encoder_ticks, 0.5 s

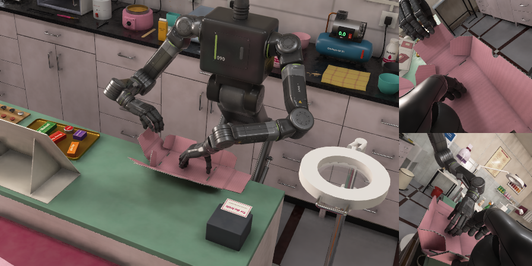R joints 21 31 -6 99 95 -83 -61, 424 -160 911, 7 49 -87, 13 86 49, 51, tips 15 14 124, 21 80 125, 4 81 125, -12 80 121, -28 82 109. L joints 54 28 -63 83 87 -68 -50, 450 45 817, -6 -1 -100, 4 100 -1, 79, tips 15 0 125, 21 -97 125, 4 -93 124, -13 -97 121, -28 -97 106. Torso joints 306. Camera 1910 685 2005, -77 -34 -54, -43 90 5
2286,2397,1976,3173,3128,1102,1355,51,15,14,124,21,80,125,4,81,125,-12,80,121,-28,82,109,2662,2364,1329,2992,3035,1270,1483,79,15,0,125,21,-97,125,4,-93,124,-13,-97,121,-28,-97,106,306

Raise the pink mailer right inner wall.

2371,2319,1881,3195,3041,1150,1466,49,15,16,124,21,80,125,4,81,125,-12,80,121,-28,82,109,2656,2363,1326,2983,3034,1272,1477,83,15,1,125,21,-97,125,4,-96,125,-13,-97,121,-27,-97,106,306
